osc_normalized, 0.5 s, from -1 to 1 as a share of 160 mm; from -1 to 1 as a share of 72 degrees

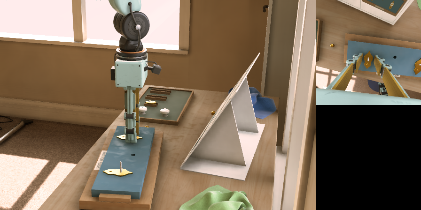R 626 193 75, 0 0 -100, -20 -98 0, 50. Base. Camera 558 -1182 705, 10 92 -37, 99 -10 1

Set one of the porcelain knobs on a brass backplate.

[0.036, 0.063, 0.323, 0.000, 0.000, 0.000, 0.37, 0.000, 0.000, 0.000]
